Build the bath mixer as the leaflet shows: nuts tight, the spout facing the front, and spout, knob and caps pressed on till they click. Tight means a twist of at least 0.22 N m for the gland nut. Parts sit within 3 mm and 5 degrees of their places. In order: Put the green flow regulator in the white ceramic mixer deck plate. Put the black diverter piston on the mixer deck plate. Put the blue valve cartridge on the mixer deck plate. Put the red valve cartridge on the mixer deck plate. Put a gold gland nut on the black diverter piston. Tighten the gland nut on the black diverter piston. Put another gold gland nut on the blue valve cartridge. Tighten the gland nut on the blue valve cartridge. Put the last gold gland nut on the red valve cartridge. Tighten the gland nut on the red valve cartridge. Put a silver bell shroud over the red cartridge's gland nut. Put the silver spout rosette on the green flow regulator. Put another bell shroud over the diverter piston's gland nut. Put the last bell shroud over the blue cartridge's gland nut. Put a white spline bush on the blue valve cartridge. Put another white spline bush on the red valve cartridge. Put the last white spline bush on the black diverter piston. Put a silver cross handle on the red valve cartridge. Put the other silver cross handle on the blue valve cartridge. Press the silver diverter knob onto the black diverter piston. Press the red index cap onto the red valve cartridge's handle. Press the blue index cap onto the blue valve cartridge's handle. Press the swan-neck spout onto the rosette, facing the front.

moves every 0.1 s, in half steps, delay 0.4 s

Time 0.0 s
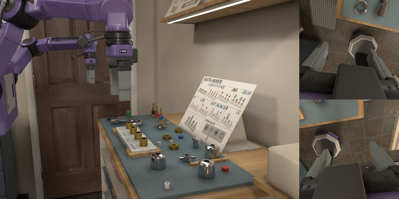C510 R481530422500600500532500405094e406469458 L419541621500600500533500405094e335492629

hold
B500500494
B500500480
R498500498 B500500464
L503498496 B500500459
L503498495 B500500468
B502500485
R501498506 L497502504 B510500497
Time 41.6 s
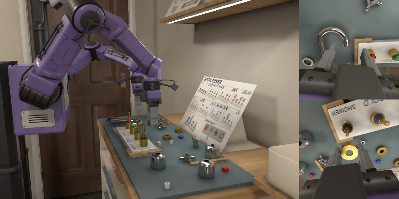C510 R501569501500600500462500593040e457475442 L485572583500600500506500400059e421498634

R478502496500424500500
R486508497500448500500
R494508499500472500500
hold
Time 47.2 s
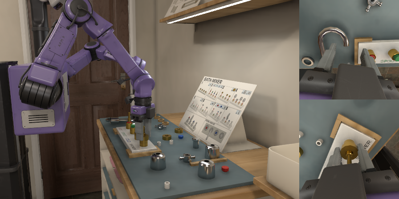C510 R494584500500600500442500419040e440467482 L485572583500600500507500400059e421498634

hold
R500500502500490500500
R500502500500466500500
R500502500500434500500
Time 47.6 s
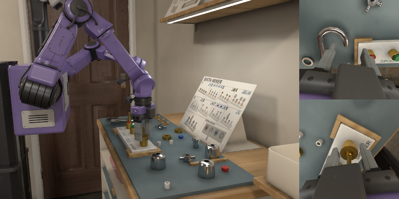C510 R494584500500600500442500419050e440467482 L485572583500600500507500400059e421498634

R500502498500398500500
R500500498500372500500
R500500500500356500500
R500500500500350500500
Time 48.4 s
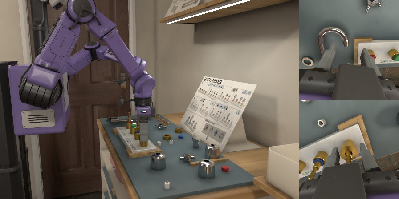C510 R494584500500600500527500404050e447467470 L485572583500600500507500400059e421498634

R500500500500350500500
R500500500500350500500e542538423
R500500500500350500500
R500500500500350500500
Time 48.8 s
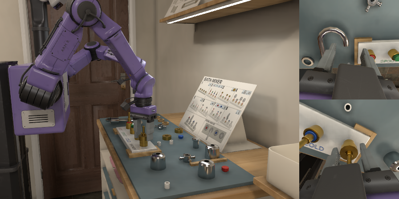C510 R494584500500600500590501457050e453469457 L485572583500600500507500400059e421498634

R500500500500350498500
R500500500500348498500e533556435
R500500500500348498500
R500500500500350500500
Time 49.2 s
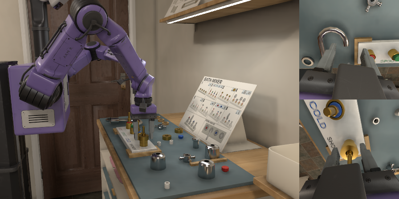C510 R494584500499600500587501549050e459476445 L485572583500600500507500400059e421498634

R500500500500350500500
R500500500500350500500
R500500500500348500500e520558459
R500500500500356500500
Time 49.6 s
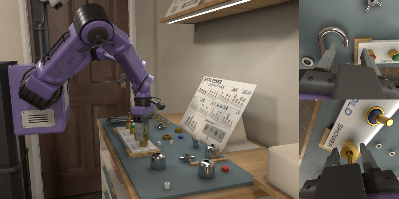C510 R494584500500600500530500595050e465485435 L485572583500600500507500400059e421498634

R500500500500378500500
R500500500500408500500
R500500500500446500500
R500500500500474500460
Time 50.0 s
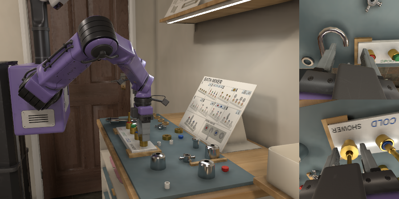C510 R494584500500600500449500586050e468494429 L485572583500600500507500400059e421498634

R500500500500492500460
R500500500500500500460
R500500500500502500490
R500500500500512500490
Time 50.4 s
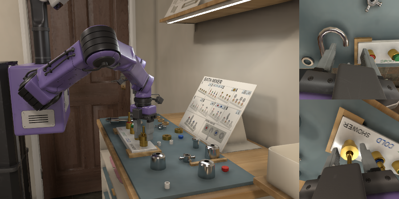C510 R494584500500600500419500558040e469497427 L485572583500600500507500400059e421498634

R500500500500536500490
R500500500500570500500e494482509
R500502500500608500500
R500502500500636500500
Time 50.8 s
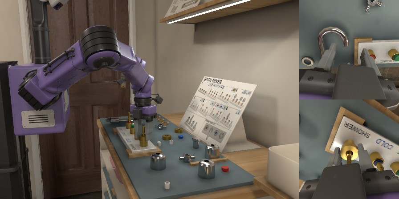C510 R494584500500600500419500559040e469497427 L485572583500600500507500400059e421498634

R500502500500652500500
R500502500500656500500e478444540
R500502500500658500500
R500502500500658500500
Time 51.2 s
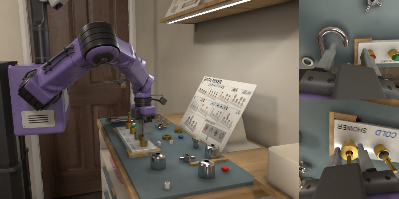C510 R494584500500600500457500590040e468493429 L485572583500600501507501400059e421498634

R500500500500660500500e470442557
R500500500500660500500
R500500500500660500500
R500500500498660500500
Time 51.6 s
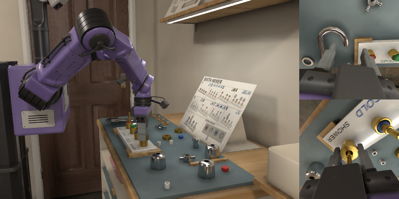C510 R494584500499600500542500591040e464483437 L485572583500600501507501400059e421498634

R500500500498660500500
R500500500498658500500e460462578
R500500500498658500500
R500500500500658500500
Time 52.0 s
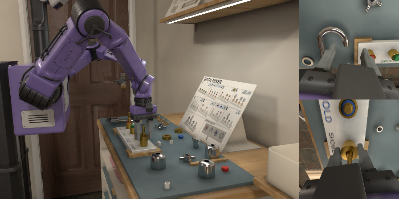C510 R494584500499600501597500523040e458474447 L485572583500600501507501400059e421498634

R500500500500660500500
R500500500500660500500
R500500500500658500500
R500500500500658500500
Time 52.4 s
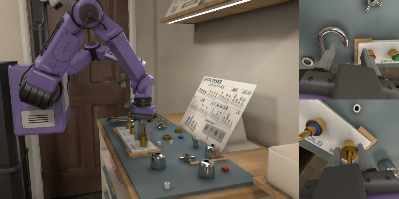C510 R494584500500600501579500439040e452469460 L485572583500600501507501400059e421498634

R500500500500658500500
R500500500500640500500
R500500500500594500500
R500500500500548500500
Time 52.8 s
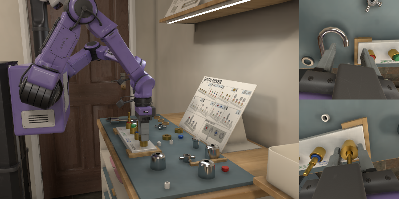C510 R494584500500600500502500400040e445466473 L485572583500600501507501400059e421498634

hold
hold
hold
R500500500500500500510
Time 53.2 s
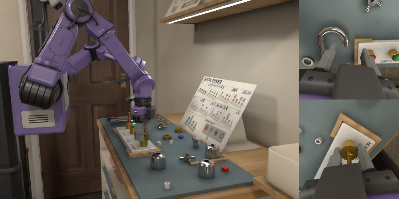C510 R494584500500600500443500418040e441467482 L485572583500600500507500400059e421498634

hold
hold
hold
R500500500500498500500
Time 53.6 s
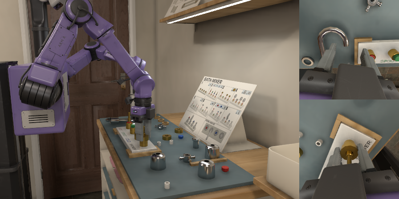C510 R494584500500600500441500419049e441467482 L485572583500600500507500400059e421498634

R500500500500478500500
R500500500500452500500
R500500500500414500500
R500500498500382500500
R500500500500360500500
R500500500500352500500
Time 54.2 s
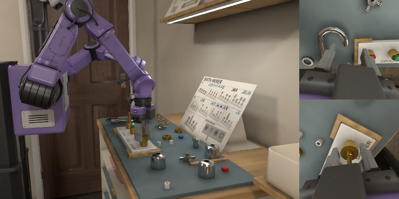C510 R494584500500600500446500416050e441467481 L485572583500600500507500400059e421498634

R500500500500350500500
R500500500500350500500
R500500500500348500500e542520421
R500500500500350500500
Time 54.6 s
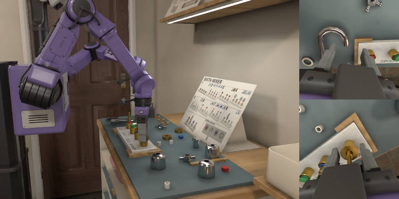C510 R494584500500600500517500402050e446467471 L485572583500600500507500400059e421498634

R500500498500350500500
R500500498500350500500
R500500500500350500500
R500500500500348498500e537546426
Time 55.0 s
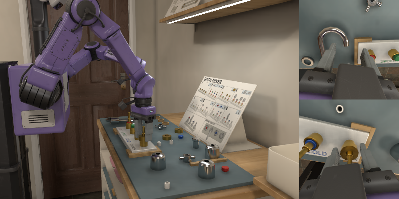C510 R494584500499600500580501439050e453469459 L485572583500600500507500400059e421498634

R500500500500350498500
R500500500500350500500
R500500500500350500500
R500500500500348500500e530558443
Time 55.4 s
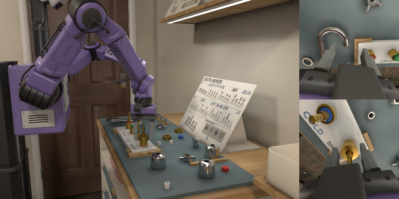C510 R494584500499600500598501520050e459475447 L485572583500600500507500400059e421498634

R500500500500348500500
R500500500500350500500
R500500500500350500500
R500500500500352500500e520556461
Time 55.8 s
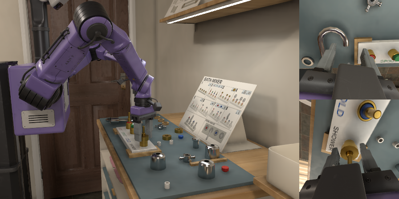C510 R494584500500600500550501587050e464484437 L485572583500600500507500400059e421498634

R500500500500366500500
R500500498500390500500
R500500498500428500500
R500500500500462500460
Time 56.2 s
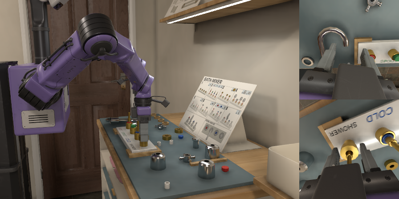C510 R494584500500600499468501595050e468493430 L485572583500600500507500400059e421498634

R500500502500486500460
R500500500500496500460
R500500500500500500490
R500500500500502500490
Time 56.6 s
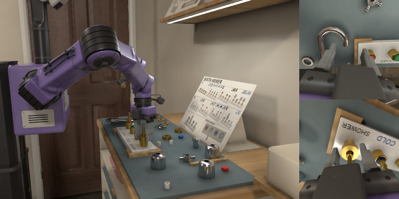C510 R494584500500600499420501560048e469498426 L485572583500600500507500400059e421498634

R500500500500522500490
R500500500500550500500
R500500500500590500500
R500500500500624500500e488462522
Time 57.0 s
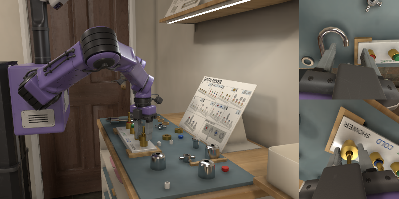C510 R494584500500600500419500558040e469498426 L485572583500600500507500400059e421498634

R500500500500646500500
R500500500500656500500
R500500500500658500500
R500500500500660500500e474442548
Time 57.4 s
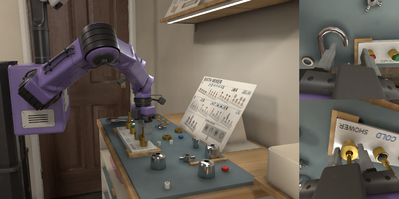C510 R494584500500600500448500585040e468494429 L485572583500600500507500400059e421498634

R500500500500660500500
R500500500500660500500
R500500500498660500500
R500500500498658500500
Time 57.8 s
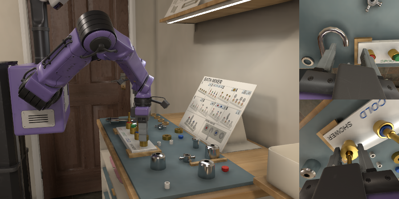C510 R494584500500600500532500595040e465485435 L485572583500600501507501400059e421498634

R500500500498658500500e463452576
R500500500498658500500
R500500500498660500500
R500500500500660500500
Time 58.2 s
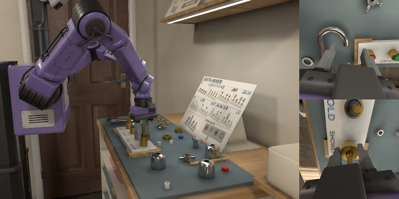C510 R494585500500600501597500523040e459476446 L485572583500600501507501400059e421498634

R500500500500660500500
R500500500500658500500
R500500500498658500500
R500500500498658500500
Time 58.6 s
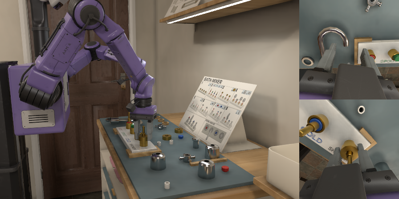C510 R494585500500600501585501448040e453469458 L485572583500600501507501400059e421498634

R500500500498658500500
R500500500498656500500
R500500500498618500500
R500500500498570500500
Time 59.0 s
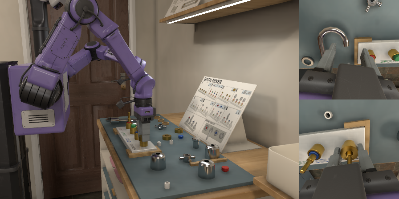C510 R494585500500600501513501401040e446467471 L485572583500600501507501400059e421498634

hold
hold
hold
hold
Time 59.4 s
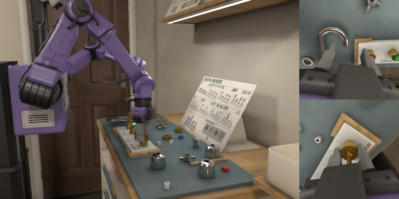C510 R494585500500600501444501417040e441467481 L485572583500600501507501400059e421498634

R500500500500500500510
hold
hold
hold
R500500500500490500500
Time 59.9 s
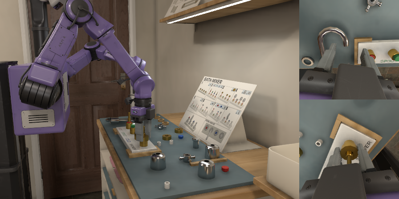C510 R494585500500600500442501419050e441467482 L485572583500600500507500400059e421498634

R500500500500466500500
R500500500500434500500
R500500500500398500500e527498446
R500500500500372500500
R500500500500356500500
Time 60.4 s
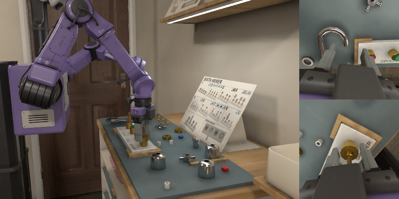C510 R494585500500600500446501416050e441467481 L485572583500600500507500400059e421498634

R500500498500350500500
R500500500498348500500
R500500500498348500500
R500500500500350500500
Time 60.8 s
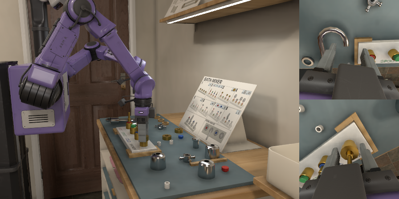C510 R494585500500600501507501400050e446467472 L485572583500600500507500400059e421498634

R500500500500350500500
R500500500500350500500e541534418
R500500498500350500500
R500500498500350500500
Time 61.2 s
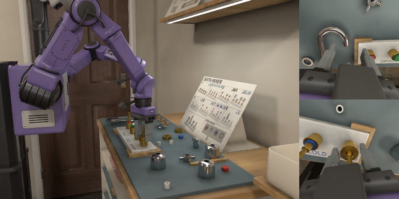C510 R494585500500600500580500439050e452469460 L485572583500600500507500400059e421498634

R500500500500350500500
R500500500500350500500
R500500500500348500500
R500500500500348500500
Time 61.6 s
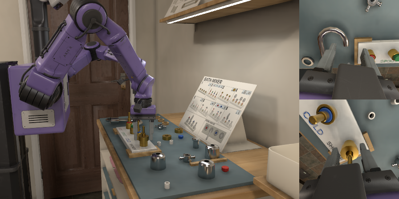C510 R494585500499600500598501520050e459475447 L485572583500600500507500400059e421498634

R500500500500348500500e528560442
R500500500500350500500
R500500500502350500500
R500500500502350500500
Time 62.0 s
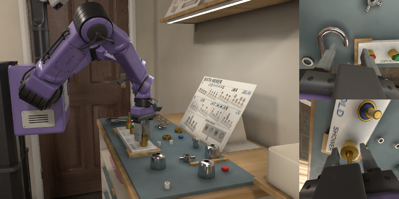C510 R494585500500600499540501592050e464483438 L485572583500600500507500400059e421498634

R500500500502358500500
R500500500500378500500
R500500500500408500500
R500500500500444500500
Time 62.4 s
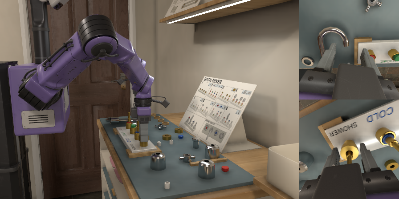C510 R494585500500600500458500591050e468492430 L485572583500600500507500400059e421498634

R500500500500474500460
R500500500500492500460
R500500500500500500460
R500500498500502500490
